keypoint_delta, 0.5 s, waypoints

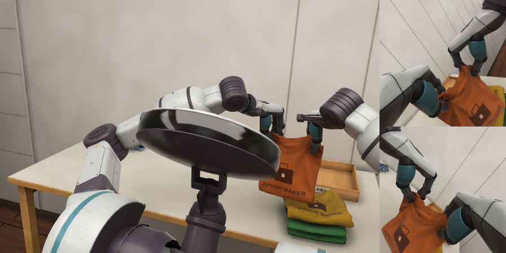R 410 378 1048, 7 94 33, 15 -34 93, 4, tips 21 41 154, 29 66 155, 6 63 156. L 298 378 1112, 28 94 21, -75 34 -56, 3, tips 22 -42 154, 31 -67 155, 5 -64 156. Base. Camera 1487, 1 30 96, 100 -3 0

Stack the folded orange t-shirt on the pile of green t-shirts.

R617510464479501501466504493t502524492i500485494m501490495 L600526419486498515471502518t502477492i498515494m501510495 B500500500
